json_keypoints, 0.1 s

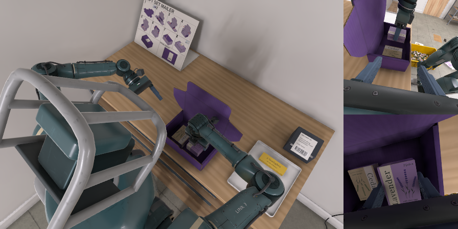R 433 -10 918, 14 -1 -99, 0 -100 1, 65. L 404 243 1017, -1 -87 -50, -100 1 -1, 80. Base. Camera 46 -220 1811, 39 38 -84, 68 -74 -2
{"right": {"points": [416.1, -8.8, 1036.8, 432.8, 33.0, 917.7, 433.0, -52.0, 918.2]}, "left": {"points": [404.7, 347.3, 1076.5, 353.7, 243.7, 1016.7, 453.9, 242.5, 1017.5]}, "base": [0.0, 0.0, 0.000]}

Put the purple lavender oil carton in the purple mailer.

{"right": {"points": [415.8, -9.7, 999.8, 432.6, 30.2, 880.9, 432.9, -50.2, 881.1]}, "left": {"points": [404.7, 347.1, 1076.1, 353.8, 243.5, 1016.3, 454.0, 242.2, 1017.1]}, "base": [-0.1, 0.2, 0.000]}
